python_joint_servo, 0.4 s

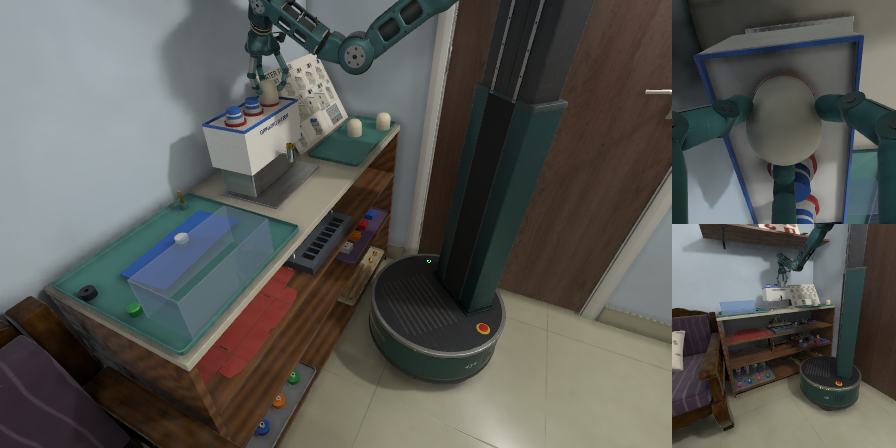R joints 30 45 80 -29 -95 -141, 525 -324 1053, 0 0 -100, -18 98 0, 53, tips 0 -35 152, 30 17 152, -31 18 152. Torso joints 744. Base. Camera 677 782 1362, -25 -76 -61, -95 32 -2
arm.servo_j([0.531, 0.786, 1.394, -0.513, -1.664, -2.464])
arm.gripper.move(0.053)
arm.move_thumb(0.000, -0.035, 0.152)
arm.move_index(0.030, 0.017, 0.152)
arm.move_middle(-0.031, 0.018, 0.152)
torso.move(0.744)
base.move(0.000, 0.000, 0.000)

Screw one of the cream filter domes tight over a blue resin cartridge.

arm.servo_j([0.499, 0.896, 1.160, -0.729, -1.856, -1.987])
arm.gripper.move(0.037)
arm.move_thumb(0.000, -0.018, 0.147)
arm.move_index(0.012, 0.008, 0.145)
arm.move_middle(-0.012, 0.007, 0.145)
